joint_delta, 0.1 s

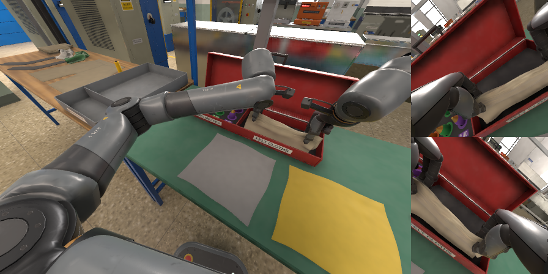R joints 88 91 -75 116 -103 74 -114, 524 -234 87, -4 2 -100, 95 -30 -4, 0, tips 16 34 125, 24 49 124, 6 50 124, -14 43 57. L joints 76 34 -58 102 55 -87 62, 589 -62 91, -6 0 -100, -96 28 6, 0, tips 16 -41 124, 24 -56 125, 6 -55 124, -14 -43 56. Torso joints 460. Base. Head 14 46. Camera 129 20 417, 68 17 -72, 25 -97 0

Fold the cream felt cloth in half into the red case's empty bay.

R496485498468526505473500t502520493i499490496m500493496r500499500 L510485501466525491482500t502484494i499507498m500506497r500501501
